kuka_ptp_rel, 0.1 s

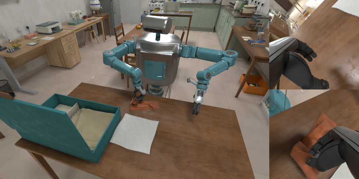R joints 104 19 -98 89 97 -76 -35, 497 -68 869, 11 -46 -88, -21 85 -48, 2, tips 15 37 124, 20 54 125, 4 54 125. L joints 119 75 -112 117 62 -57 52, 529 347 902, 0 0 -100, -100 0 0, 64, tips 15 -7 124, 21 -86 125, 4 -86 126. Torso joints 217. Base. Camera 1305 206 1592, -75 -26 -60, -31 95 -2

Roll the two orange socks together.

R: PTP_REL {A1 1.34, A2 -2.40, A3 -2.36, A4 -0.89, A5 -0.33, A6 -0.90, A7 1.24}
R: GRIP(0.0)
L: PTP_REL {A1 -0.17, A2 -0.05, A3 -0.09, A4 -0.09, A5 -0.12, A6 0.18, A7 0.06}
L: GRIP(64.4)
SET_torso({t1 1.0})
